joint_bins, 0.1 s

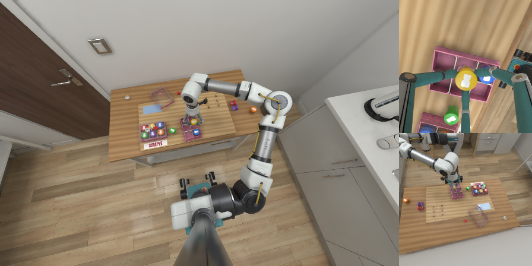R joints 125 31 -110 95 -68 83 70, 530 -60 108, 0 0 -100, -98 21 0, 36, tips 0 -23 199, 21 13 199, -21 13 199. Torso joints 249. Base. Camera 148 -17 896, 35 -7 -93, -21 -98 0

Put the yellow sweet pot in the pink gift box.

127 128 128 128 127 127 128 30 128 128 128 128 128 128 128 128 128 128 128 128 128
